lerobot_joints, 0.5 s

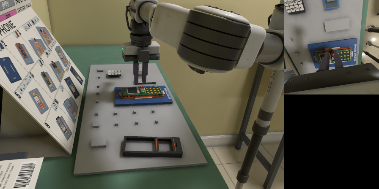R joints -36 103 85 122 77 88 -1, 604 -177 59, 0 0 -100, -100 -9 0, 15. Torso joints 527. Camera 702 520 381, -13 -87 -47, -99 14 3
{"j1.pos": -36.2, "j2.pos": 102.5, "j3.pos": 84.8, "j4.pos": 121.7, "j5.pos": 76.6, "j6.pos": 87.9, "j7.pos": -1.1, "grip.pos": 14, "t1.pos": 526.7}

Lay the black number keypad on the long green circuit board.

{"j1.pos": -22.7, "j2.pos": 106.8, "j3.pos": 90.0, "j4.pos": 107.1, "j5.pos": 74.2, "j6.pos": 84.6, "j7.pos": -42.7, "grip.pos": 52, "t1.pos": 526.7}
